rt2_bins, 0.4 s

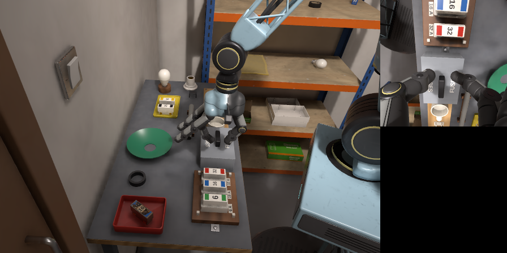R 433 51 127, 1 1 -100, 92 40 1, 28, tips 0 -28 175, 30 124 157, 0 24 177, -30 121 160. Camera 244 669 676, 33 -71 -62, -89 -45 3

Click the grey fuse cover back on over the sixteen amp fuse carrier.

0 141 90 128 128 128 128 255 128 136 126 128 127 129 128 116 124 128 126 129
